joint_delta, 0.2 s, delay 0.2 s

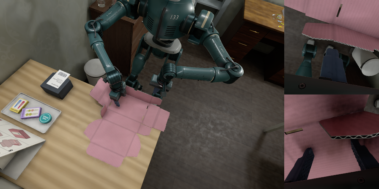R joints 80 18 -95 72 -89 72 -39, 531 -36 817, -1 19 -98, -100 -5 0, 70. L joints 88 44 -91 111 -90 81 -104, 423 134 899, 0 -14 -99, 17 -98 13, 0. Torso joints 352. Base. Camera 900 179 1632, -49 -12 -86, -43 90 12

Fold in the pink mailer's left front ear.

R488496496489493488494500 L506499487534481523464501 B500500500
